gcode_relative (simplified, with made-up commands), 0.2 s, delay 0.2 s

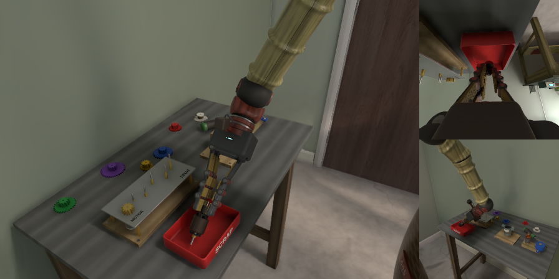R 593 -20 76, 22 71 -67, -96 29 0, 14. Camera 440 419 550, 26 -80 -55, -96 -29 -3

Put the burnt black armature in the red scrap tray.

G91 G1 X-1.3 Y-3.4 Z-8.0 A0.0 B0.0 C0.0 S0.4
